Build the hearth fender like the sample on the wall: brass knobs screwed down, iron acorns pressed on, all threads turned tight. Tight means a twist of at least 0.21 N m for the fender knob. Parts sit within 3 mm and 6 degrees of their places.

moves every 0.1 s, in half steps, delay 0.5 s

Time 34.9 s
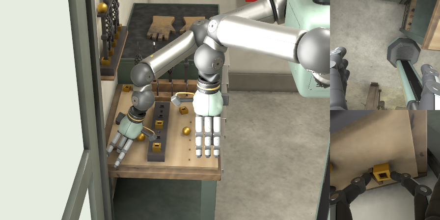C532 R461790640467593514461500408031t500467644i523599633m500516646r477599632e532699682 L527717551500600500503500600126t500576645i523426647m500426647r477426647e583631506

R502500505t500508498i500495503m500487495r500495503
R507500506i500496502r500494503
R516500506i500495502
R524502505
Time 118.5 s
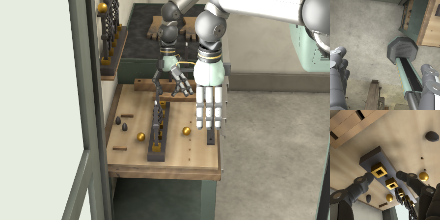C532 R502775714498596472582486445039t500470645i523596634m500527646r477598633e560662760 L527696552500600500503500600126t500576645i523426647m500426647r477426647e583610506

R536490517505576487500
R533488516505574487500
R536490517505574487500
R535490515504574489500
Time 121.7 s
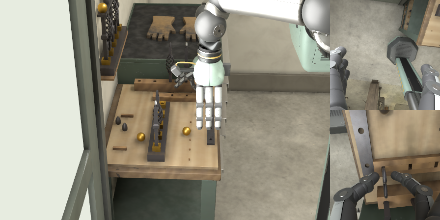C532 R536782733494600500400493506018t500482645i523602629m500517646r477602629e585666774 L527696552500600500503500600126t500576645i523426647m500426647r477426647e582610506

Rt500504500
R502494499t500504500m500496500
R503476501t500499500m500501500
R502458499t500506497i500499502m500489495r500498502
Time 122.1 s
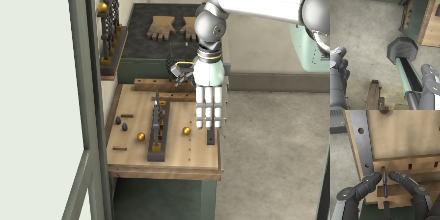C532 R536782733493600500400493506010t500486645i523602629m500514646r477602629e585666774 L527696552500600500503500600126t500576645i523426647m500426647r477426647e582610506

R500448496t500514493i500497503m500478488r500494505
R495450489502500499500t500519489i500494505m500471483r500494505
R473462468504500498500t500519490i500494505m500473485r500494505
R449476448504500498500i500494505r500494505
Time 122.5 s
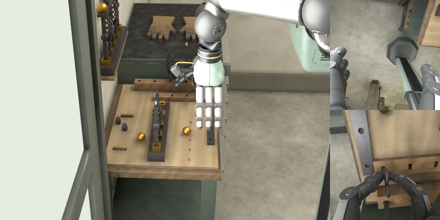C532 R536781733493600500400493506004t500489645i523602629m500511647r477602629e585666774 L527696552500600500503500600126t500576645i523426647m500426647r477426647e582610506

R428486440i500494505r500493505
R417490440i500493505r500493505e408506449
R411490441i500493504r500494504e410502443
R412490444i500494504r500494504e417502440
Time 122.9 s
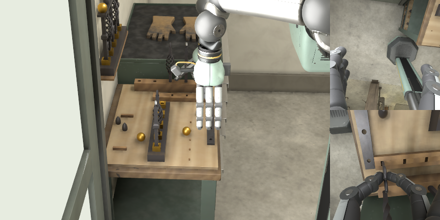C532 R536772732493600501400493506000t500491644i523600632m500508645r477598633e587663775 L527696552500600500503500600126t500576645i523426647m500426647r477426647e582610506

R413490446498502501500i500493504e425502439
R417492449i500493504
R435500461i500496502r500499500
R458508473i500497502
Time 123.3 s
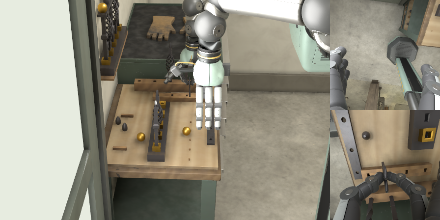C532 R518768719494600502400494506000t500491644i523591638m500508645r477590639e566664764 L526696552500600500503500600126t500576645i523426647m500426647r477426647e582610506

R482508488499500503500
R497502499i500498501r500497501
Rt500517491i500500499m500473484r500496502
Ri500501499r500495502
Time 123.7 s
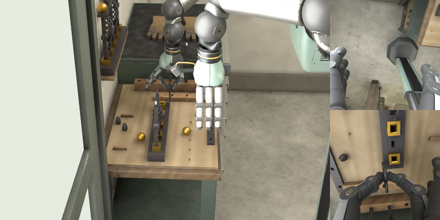C532 R501767709494600501400494507000t500491644i523584643m500508645r477585642e554665754 L527696552500600500503500600126t500576645i523426647m500426647r477426647e583610506

R504504498499498503500i500499500r500496502
R506512484494498516500i500497501r500497501
R511518471490498528500
R516522478491500524500
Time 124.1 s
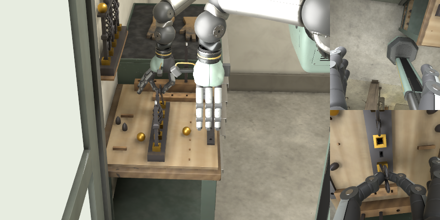C532 R495768705494600501400494507000t500492643i523581644m500509646r477584642e550666749 L527696552500600500503500600126t500576645i523426647m500426647r477426647e583610506

R513524490495500513500t500515493m500471483
R506530499498500505500
R502536505
R505544511t500512494
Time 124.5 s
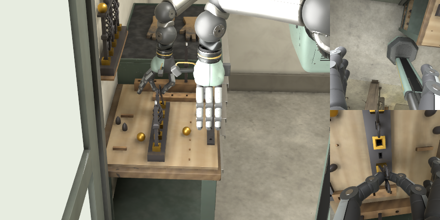C532 R495769703489599499401489506000t500492643i523580644m500509646r477579645e551667751 L526696552500600500503500600126t500576645i523426647m500426647r477426647e583610506

R509548516
R510532518t500509497m500467481
R510518518
R510510518
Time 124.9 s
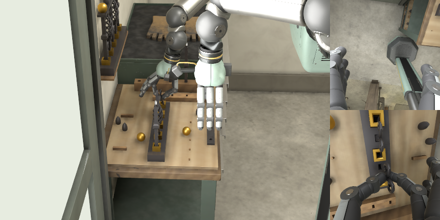C532 R496772698476597495403477506000t500495641i523578645m500511646r477578645e555671754 L527696551500600500503500600126t500576645i523426647m500426647r477426647e582610506

Rt500507498m500466479
R508508518
R508496518e502490505
R509480520e504484509
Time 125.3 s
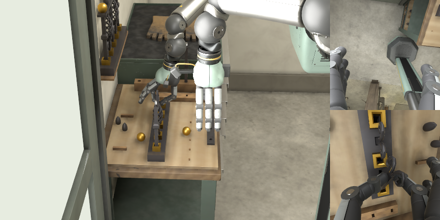C532 R495778698477597495403477506000t500497640i523578645m500513647r477578645e555673753 L526696551500600500503500600126t500576645i523426647m500426647r477426647e583610506

R507470516m500465477e504484509
R507466510m500464476e504484509
R503464507t500512495m500466478e504482509
R502466510e504482509
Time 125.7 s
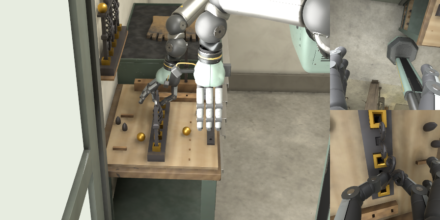C532 R495778698477597495403477506000t500497641i523578645m500513648r477578645e555673753 L527696551500600500503500600126t500576645i523426647m500426647r477426647e582610506

R497470519t500514493m500469480e507484510
R498478525e509488511
R499488518e505492507
hold
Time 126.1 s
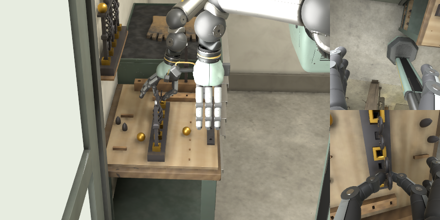C532 R496771701477597495403477507000t500492644i523578645m500509646r477578645e556669755 L526696552500600500504500600126t500576645i523426647m500426647r477426647e582610506

R501498502
hold
R502498499498500501500
R503496497486498497500
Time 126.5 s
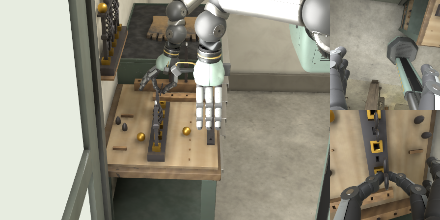C532 R495766704477597495403477507000t500492644i523578645m500509646r477578645e558666758 L527696552500600500503500600126t500576645i523426647m500426647r477426647e583610506

R504494494472496495500
R503494497467496495500
R503494497466496493500
R502494495465496494500
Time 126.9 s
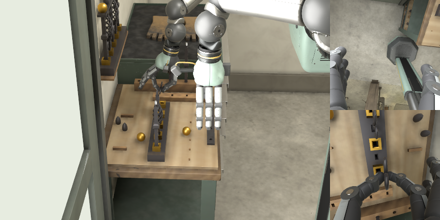C532 R495766704477597495403477507000t500492644i523578645m500509646r477578645e558666758 L527696552500600500503500600126t500576645i523426647m500426647r477426647e583610506

R501494493465496494500
R501494493465496494500
R500494491467496495500
R502494495467496495500
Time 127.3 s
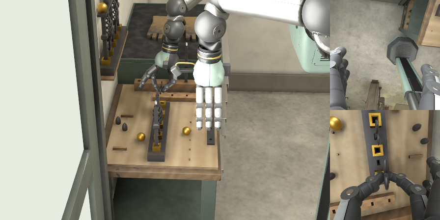C532 R496765703481595476402482508000t500492644i523578645m500509646r477578645e564667762 L527696552500600500503500600126t500576645i523426647m500426647r477426647e583610506

R502494495467496495500
R503496497479498496500
hold
hold
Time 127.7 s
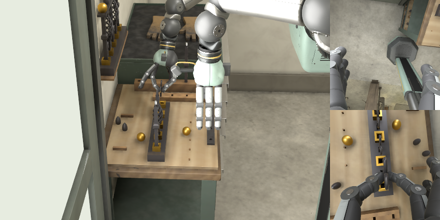C532 R495764701486586451401490509000t500492644i523578645m500509646r477578645e568670764 L527696552500600500503500600126t500576645i523426647m500426647r477426647e583610506

hold
R501518497e487502490
R501536497
R501544497
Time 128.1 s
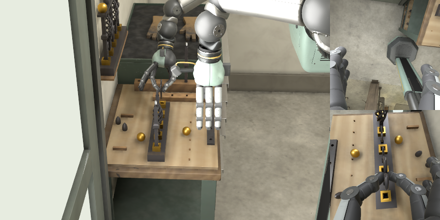C532 R496764700490576436401495509000t500492644i523578645m500509646r477578645e568672764 L527696552500600500503500600126t500576645i523426647m500426647r477426647e583610506

R501544497
R501536497m500469479
R501526497
R504520498
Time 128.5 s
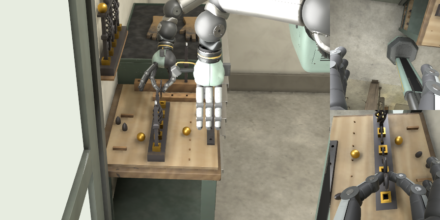C532 R496766699490576436401495509000t500492644i523578645m500509646r477578645e567673763 L527696552500600500503500600126t500576645i523426647m500426647r477426647e583610506

R502516499
R503510501
R503506503
R502502505
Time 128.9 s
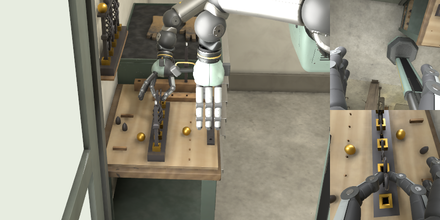C532 R495775699490576436401495509000t500492644i523578645m500509646r477578645e565677760 L526696552500600500503500600126t500576645i523426647m500426647r477426647e583610506

R501502508
R502500510
R502500510
hold
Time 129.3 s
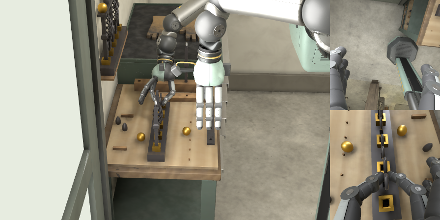C532 R495778699490576436401495509000t500492644i523578645m500509646r477578645e565679759 L527696552500600500503500600126t500576645i523426647m500426647r477426647e583610506

hold
hold
R503502501
R502504504
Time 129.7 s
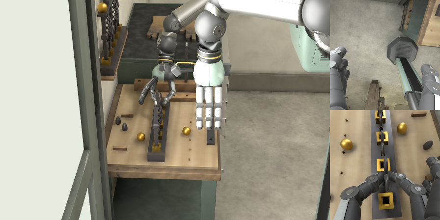C532 R495779700490576436401494509000t500491644i523578645m500509646r477578645e565679759 L527696552500600500503500600126t500576645i523426647m500426647r477426647e583610506

R502508504
R502512504
R503514501
R502514499
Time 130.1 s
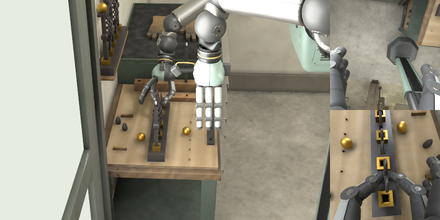C532 R495779701490576436401495509000t500491644i523578645m500508646r477578645e565679759 L527696552500600500503500600126t500576645i523426647m500426647r477426647e583610506

R503512501
R501510502
R501506502
hold
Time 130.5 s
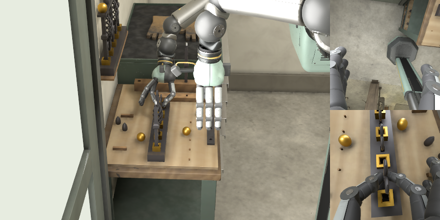C532 R495782702490576436401495509000t500491644i523578645m500508645r477578645e564680759 L527696552500600500503500600126t500576645i523426647m500426647r477426647e583610506

hold
R502502504t500512495m500477487
R503500503t500504498m500492496
Rt500499500m500501500
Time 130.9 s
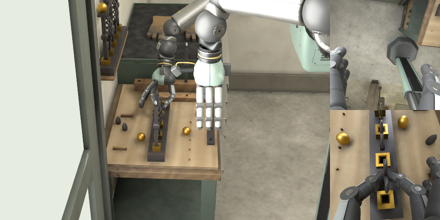C532 R495784701490576436401494509000t500490644i523578645m500508645r477578645e564681757 L527696552500600500503500600126t500576645i523426647m500426647r477426647e583610506

hold
R503500501
R503494501t500499500m500500499
R502470499t500497500m500502500
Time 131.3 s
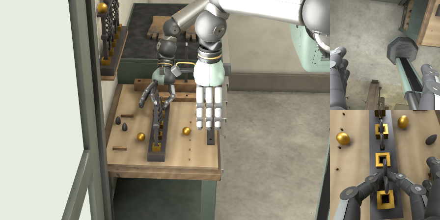C532 R495784702490576436401494509001t500490644i523578645m500508645r477578645e564681757 L527696552500600500503500600126t500576645i523426647m500426647r477426647e582610506

R504444500501496502500t500492500i500508496m500507500r500508496
R516430511507484512500t500488500i500514492m500512501r500514492
R525430522512470523500t500489500i500514492m500512501r500514492e521444532
R531440532516456532500i500513492m500508501r500513492
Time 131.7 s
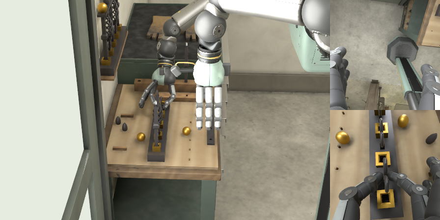C532 R496784702490576436401495509004t500488645i523578645m500510645r477578645e564681758 L527696552500600500503500600126t500576645i523426647m500426647r477426647e583610506

R534450538520446535500i500510493r500510493
R537458539522440536500i500509493r500509493
R537466540522438536500
R537468540522438534500r500504497
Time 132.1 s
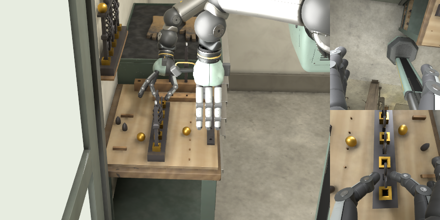C532 R497772704490578438401488500020t500480645i523587640m500518646r477587640e567676762 L526696552500600500503500600126t500576645i523426647m500426647r477426647e583610506

R537468540521436532500
R537470540520434531500
R535472539519434529500
R535474539520432526500e515472509
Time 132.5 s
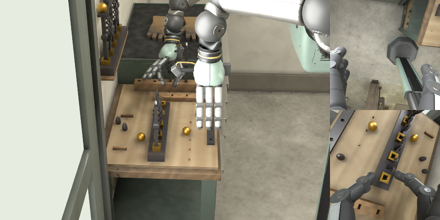C532 R505762713493585448419465453031t500475645i523601630m500524647r477601631e574663769 L527696552500600500503500600126t500576645i523426647m500426647r477426647e583610506

R535474539519432524500
R535472539519432522500
R537474539519432518500
R537472539519430518500
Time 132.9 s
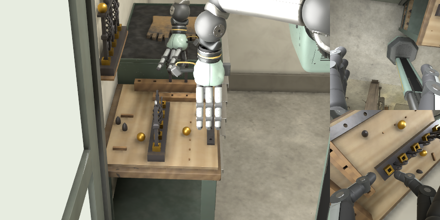C532 R512756721495590457454460420031t500475645i523602630m500524647r477603629e579659772 L527696552500600500503500600126t500576645i523426647m500426647r477426647e583610506

R535472539518430516500
R535472541517428514500
R535472539516426511500
R535474539515428509500
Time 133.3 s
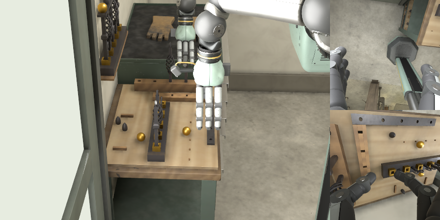C532 R520750731499595470514471405031t500475645i523602630m500524647r477603629e586653775 L527696552500600500503500600126t500576645i523426647m500426647r477426647e582610506

R535474539516428506500
R535474539515428504500
R534474538514430503500e516488502
R530478533512438501500e513482501
